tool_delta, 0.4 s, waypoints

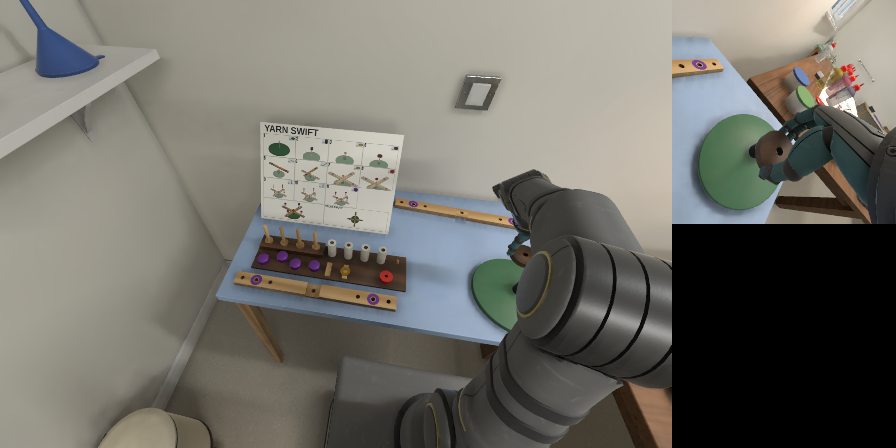R 429 508 347, -1 100 0, 100 1 -7, 48, tips 13 7 105, 18 67 105, 3 68 105. Base. Camera 683, 0 76 65, 100 0 0

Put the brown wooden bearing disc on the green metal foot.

R483549495499500504485t500513499i499491499m500496499 B500500500
